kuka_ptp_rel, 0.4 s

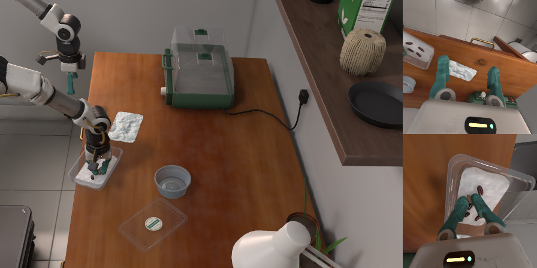R joints 10 51 22 87 -24 46 -78, 528 -126 29, 0 0 -100, -98 -18 0, 6. L joints -9 15 1 111 0 54 10, 432 114 174, 0 0 -100, 0 100 0, 72. Torso joints 571. Camera 642 -1236 1141, 12 75 -65, 99 -8 9

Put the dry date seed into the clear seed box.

R: PTP_REL {A1 -0.04, A2 0.26, A3 -0.08, A4 -0.10, A5 -0.07, A6 -0.16, A7 0.01}
R: GRIP(3.4)
